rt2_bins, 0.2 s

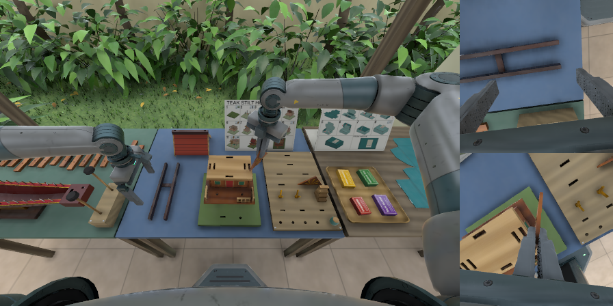R 557 -121 1040, 0 0 -100, -66 -75 0, 5. L 455 333 963, 0 0 -100, -100 1 0, 128. Base. Head 0 50. Camera 133 1 1550, 64 0 -77, 0 -100 0

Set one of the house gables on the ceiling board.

0 127 158 137 128 128 156 255 128 128 128 128 128 128 0 128 128 128 128 128
